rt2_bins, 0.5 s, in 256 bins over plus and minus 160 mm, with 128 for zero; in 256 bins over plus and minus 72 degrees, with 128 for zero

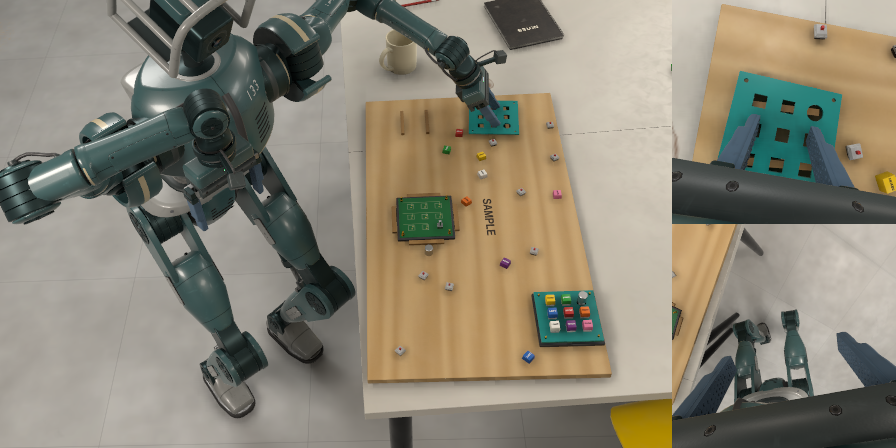R 322 -144 373, 0 0 -100, 0 -100 0, 110. L 260 628 38, 37 34 -87, 68 -74 0, 52. Base. Camera 1239 -591 1450, -53 38 -76, 66 75 -8

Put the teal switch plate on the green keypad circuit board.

0 128 128 128 128 128 128 0 128 128 131 128 128 128 171 128 128 128
